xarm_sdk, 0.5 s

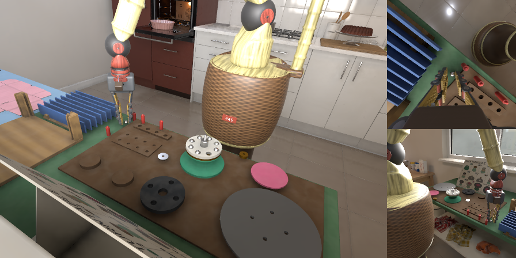R 399 -376 30, 0 0 -100, -62 78 0, 21. Camera 998 178 483, -78 -33 -53, -43 90 7
arm.set_servo_cartesian([398.6, -375.6, 29.9, -179.9, 0.0, -141.4])
arm.set_gripper_position(136)

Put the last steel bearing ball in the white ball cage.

arm.set_servo_cartesian([406.2, -385.6, 25.1, -179.8, 0.0, -141.4])
